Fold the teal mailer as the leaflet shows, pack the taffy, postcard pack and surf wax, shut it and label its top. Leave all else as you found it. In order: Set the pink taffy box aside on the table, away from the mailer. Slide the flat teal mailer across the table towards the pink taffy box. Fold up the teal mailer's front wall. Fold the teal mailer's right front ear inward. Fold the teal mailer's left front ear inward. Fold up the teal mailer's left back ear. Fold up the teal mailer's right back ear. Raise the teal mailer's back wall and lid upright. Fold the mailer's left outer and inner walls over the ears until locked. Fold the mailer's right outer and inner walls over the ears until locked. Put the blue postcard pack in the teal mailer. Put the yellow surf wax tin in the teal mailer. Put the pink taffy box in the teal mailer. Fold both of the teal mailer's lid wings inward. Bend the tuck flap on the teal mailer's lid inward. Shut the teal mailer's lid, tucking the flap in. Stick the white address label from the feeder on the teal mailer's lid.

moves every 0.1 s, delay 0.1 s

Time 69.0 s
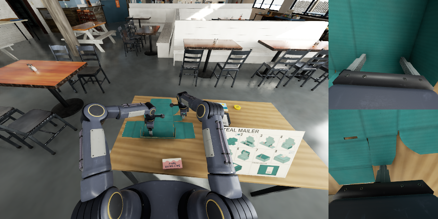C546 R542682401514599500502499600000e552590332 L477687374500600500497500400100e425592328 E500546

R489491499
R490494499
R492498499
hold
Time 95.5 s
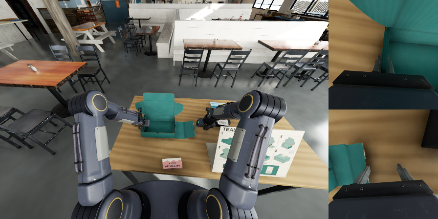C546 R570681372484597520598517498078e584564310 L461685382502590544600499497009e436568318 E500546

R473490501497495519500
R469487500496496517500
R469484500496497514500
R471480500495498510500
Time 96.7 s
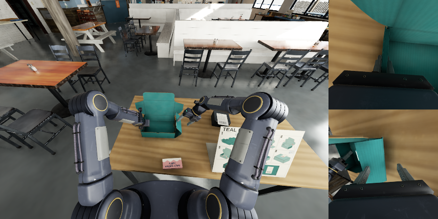C546 R532664373450586502586550496079e579565314 L462685382502590544600500497009e437567318 E500546

R474510501500500500497
R476509500
R479507500500500501500
R487504500
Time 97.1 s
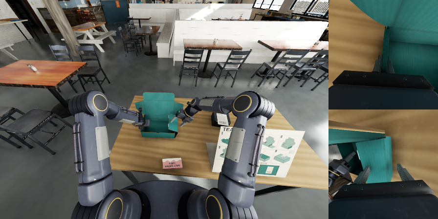C546 R521667374449586502586551496079e574567317 L462685382502590544600500497009e437567318 E500546

hold
hold
hold
hold
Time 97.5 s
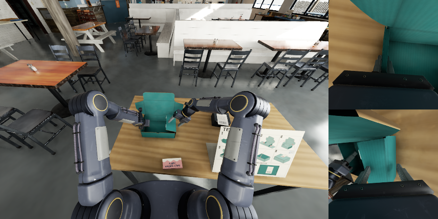C546 R519668374448586502586552496077e574568318 L462685382502590544600499497009e437567318 E500546

hold
R493502501500500498493
R488505501500500495485
R491507501499500490500
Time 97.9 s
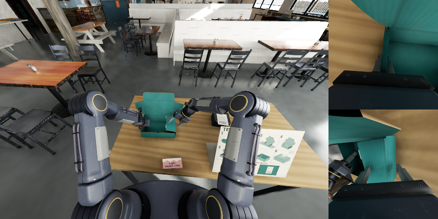C546 R517669374451587502587549496076e571568319 L462685382502590544600499497009e437568318 E500546

R497508500500500486476
R501508501503500484500
R503508502506500484486
R503508503508501487500
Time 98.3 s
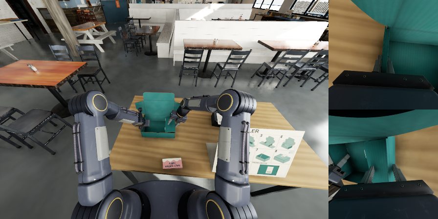C546 R517672374469595504595531496046e557564318 L462685382502590544600499497009e437568319 E500546

R500508504509501490500
R501508504508501491500
R502507504507501491490
R503508504508501492493
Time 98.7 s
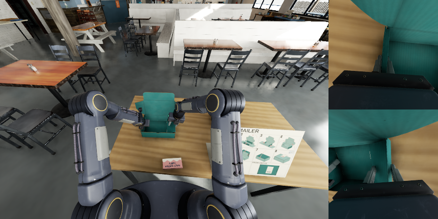C546 R518675376485598516599516498037e547562316 L462685382502590544600499497009e437568319 E500546

R500509505509501493500
R501510504508502493500
R503510504508502493492
R504511505511502494500
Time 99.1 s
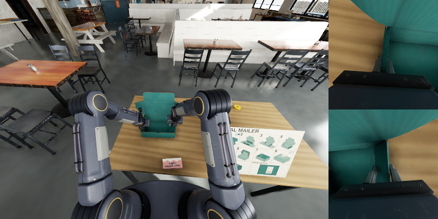C546 R519679378496596528600505497036e535562314 L462685382502590544600499497009e437567319 E500546

R505511506513502495464
R506508504510501497500
R504505503505500499500
R501502502502500500500
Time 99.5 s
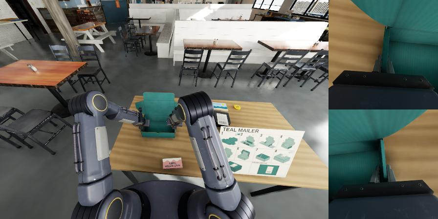C546 R521682380501591542600500496009e526564313 L462685382502590544600499498009e437568319 E500546

R501500502
R501499502
R501498502
R501498502
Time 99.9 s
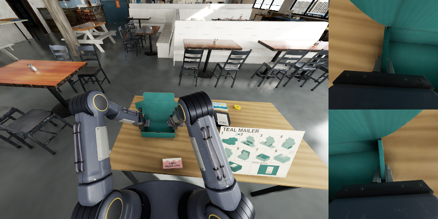C546 R522682380502591542600500497008e526563312 L462685382501590544600500497009e438567319 E500546

hold
hold
R501503502502501500508 L499508505503501500508
R501509502
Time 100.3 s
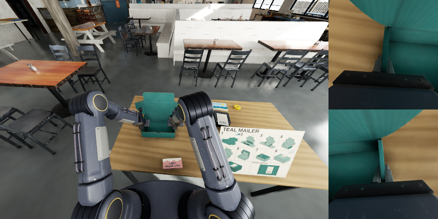C546 R522682380502591542600500497008e526563312 L462685382502590544600500497009e438568319 E500546

R501513502
R502516501500501500508
R502517500 L500511506
R502517500 L500513506
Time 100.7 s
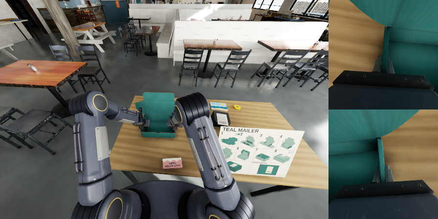C546 R522684381502590543600500496009e525566314 L462685382502590544600500497010e437568319 E500546

R502517500
R502518500
hold
hold
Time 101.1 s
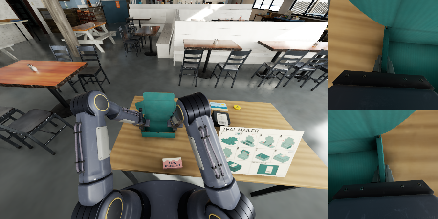C546 R521685381501591542600500496010e526566315 L462685383501590545600500497010e438568320 E500546

hold
hold
hold
R502515501502501500490 L499513505502500499490
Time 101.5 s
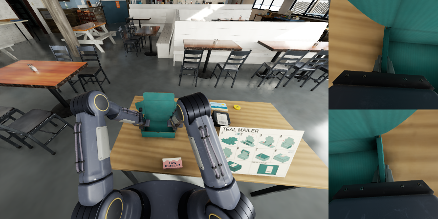C546 R521685381501591542600500496009e526566315 L462685383501589545600500497010e438568320 E500546

R502510501 L499508505
R502505501 L500504505
R502502500 L500501504
R503499498 L501498503
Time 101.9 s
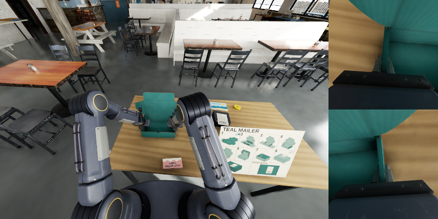C546 R522685379501591542600500496009e526565313 L462684381502590544600500497009e438567318 E500546

R505498494 L503497498
R507498489 L505498492
R509499484 L507499486
R510500482 L508499484
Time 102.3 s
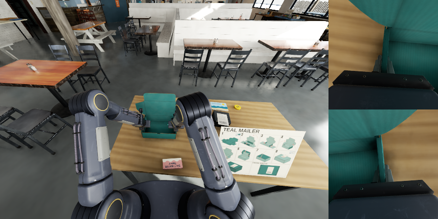C546 R524684375502590543600500495009e525563310 L464684378502589546600499496009e440565316 E500546

R508500485 L506500487
R505500489499500500527 L504500491501499500527
R503499495 L501499496
R501498499 L500498499
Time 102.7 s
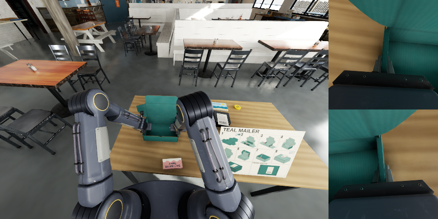C546 R526684371502590544600500496009e525562309 L467684373502589546600499496009e441564316 E500546

hold
R499496499 L500496499500500500500
R499479493500500500500 L500478493
R499459485 L500459485
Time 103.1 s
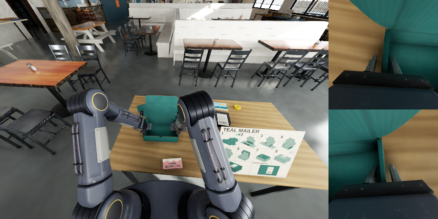C546 R526677369502590543600500495036e526558306 L466677371502589546600499497036e440560312 E500546

R499451481 L500451480
R501450482 L500451479
R504454482 L500454479
R508455481500500500540 L500456478500500500540
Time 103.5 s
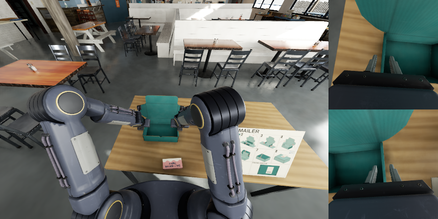C546 R527658362502590543600500495036e534543289 L466658364502589546600499497036e434547295 E500546

R510456479500500500540 L500457475500500500540
R512458477500500500540 L500458472500500500540
R514465471500500500540 L500465466499500500540
R515474468500500500540 L500476464499500500536
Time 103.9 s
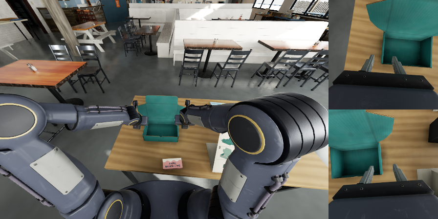C546 R532640352501590543600501496070e547535270 L466640352502589546600499497066e428540275 E500546

R510487479500500499540 L500488477
R504496493 L500496491
hold
hold
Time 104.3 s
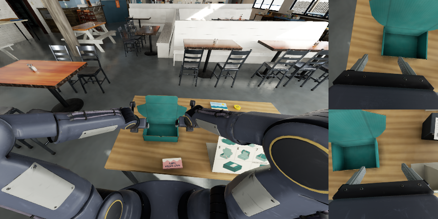C546 R535637347502590543600500496110e551533264 L466637346502589546600499497088e426539268 E500546

hold
hold
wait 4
B499501499
B496504494
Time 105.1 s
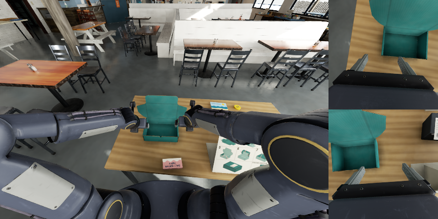C546 R535637347502590543600500496110e551533264 L466637346502589546600499497088e426539268 E500546

B491508487
B487512480
B482516474
B478520468
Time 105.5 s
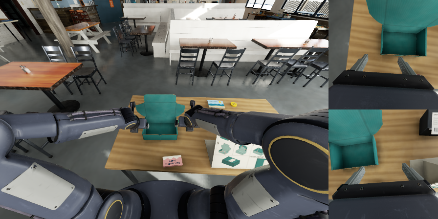C546 R534637347502590543600500496110e551533263 L466637345502589546600499497088e426539268 E500546

B474525462
B470529455
R499499498500500500500 B467532450
B464535445
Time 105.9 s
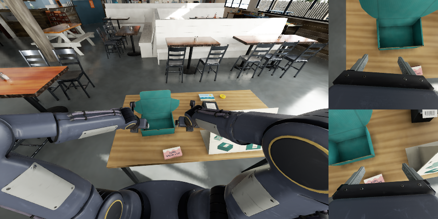C546 R535637347502590543600500496110e551533264 L466637346502589546600499497088e426539268 E500546

B460538440
B457542435
B456544432
B453547428
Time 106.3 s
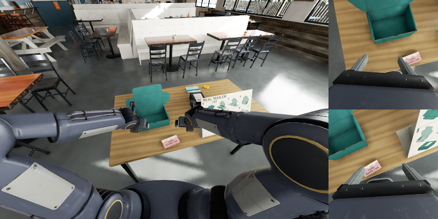C546 R535637347502590543600500496110e551533264 L466637346502589546600499497088e426539269 E500546

L499500499 B452548427
B452548425
B450550422
B449551422
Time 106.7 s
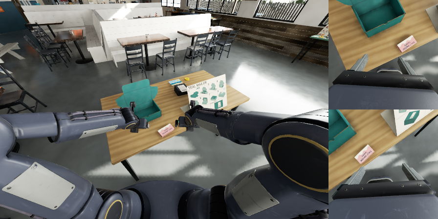C546 R535637347502590543600500496110e551533264 L466637346502589546600499497088e426539269 E500546

B449551422
B449552421
B450551423
B451549425
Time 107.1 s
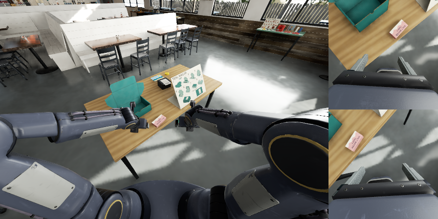C546 R535637347502590543600500496110e553533269 L466637346502589546600499497088e428539270 E500546

B453547427
B453547428
B455545431
B458541437
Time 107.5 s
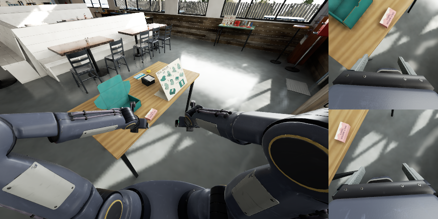C546 R535636347502590543600500496110e552533265 L466637346502589546600499497088e426539270 E500546

B460538440
B463536444
B466533448
B470529455
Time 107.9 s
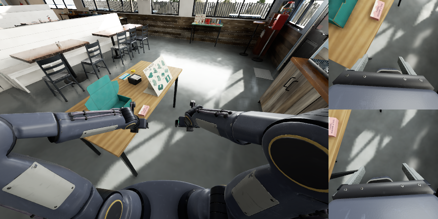C546 R535636347502590543600500496110e552533265 L466637346502589546600499497088e427539269 E500546

B473526459
B478521467
B481517472
B485513479
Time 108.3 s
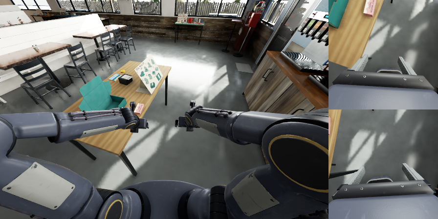C546 R535637347502590543600500496110e552533264 L466637346502589546600499497088e427539269 E500546

B490509486
B495505492
R500500500
B500503499
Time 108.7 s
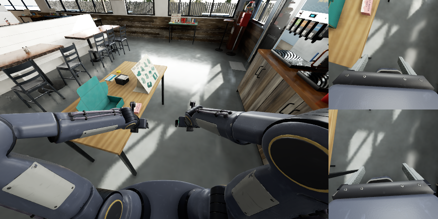C546 R535637347502590543600500496110e551533264 L466637346502589546600499497088e426539269 E500546

B500506499
B500510498
B500513497
B500517496
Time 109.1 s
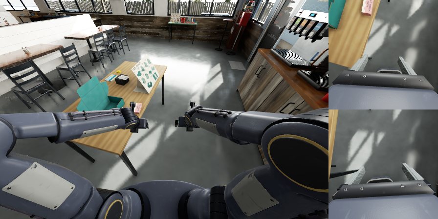C546 R534637347502590543600500496110e551533264 L466637346502589546600499497088e426539269 E500546

B500520496
B500523495
B500526494
B500530493
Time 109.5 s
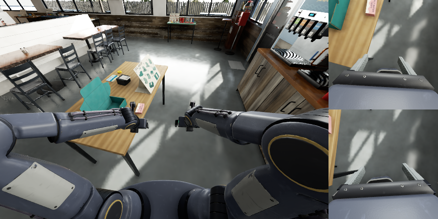C546 R534637347502590543600500496110e553533264 L466637346502589546600499497088e428539269 E500546

B500532492
B500535492
B500539491
B499541491
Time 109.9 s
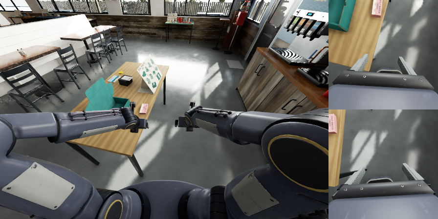C546 R534637347502590543600500496110e551533264 L466637346502589546600499497088e426539269 E500546

B499544490
B500548489
B500549489
B500551488
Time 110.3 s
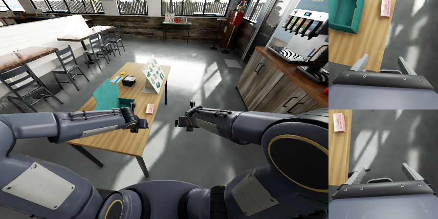C546 R535637347502590543600500496110e551533264 L466637346502589546600499497088e426539269 E500546

B500554487
B500556487
B500560486
B500561486
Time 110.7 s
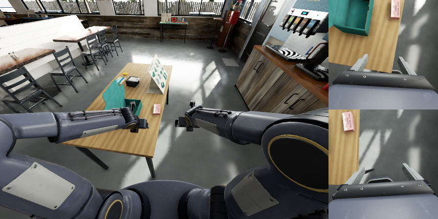C546 R534637347502590543600500496110e551533264 L466637346502589546600499497088e426539269 E500546

B500563485
B500564485
B500567484
B500569484
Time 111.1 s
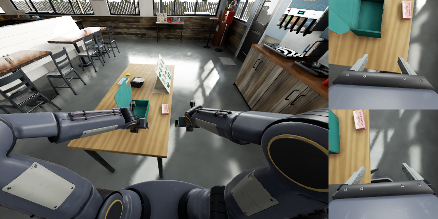C546 R534637347502590543600500496110e551533264 L466637346502589546600499497088e426539269 E500546

B500568485
B500570484
B500571484
B501572483
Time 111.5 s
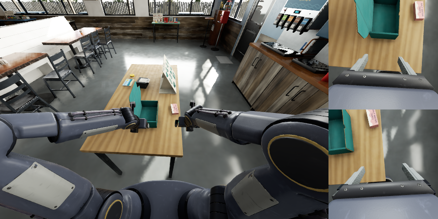C546 R534637347502590543600500496110e551533264 L466637346502589546600499497088e426539269 E500546

B501572483
B500573483
B500575483
B500576482
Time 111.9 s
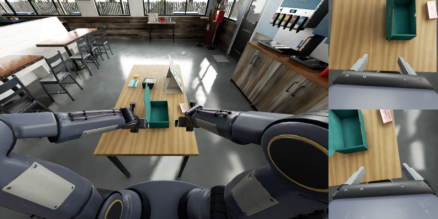C546 R534637347502590543600500496110e551533264 L466637346502589546600499497088e426539269 E500546

B500575483
B500576483
B500574483
B501575482
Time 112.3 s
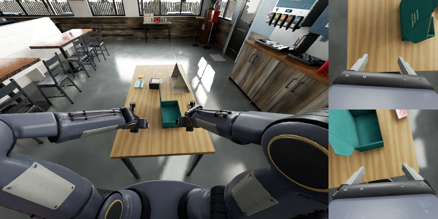C546 R535637347502590543600500496110e551533264 L466637346502589546600499497088e426539269 E500546

B501576482
B500574483
B500573483
B500573483
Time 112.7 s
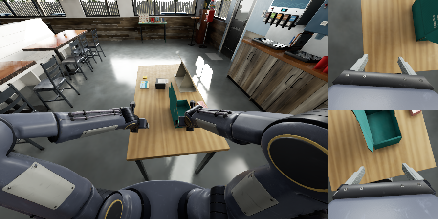C546 R535637347502590543600500496110e551533264 L466637346502589546600499497088e426539269 E500546

B500573483
B500570484
B500569484
B500567485
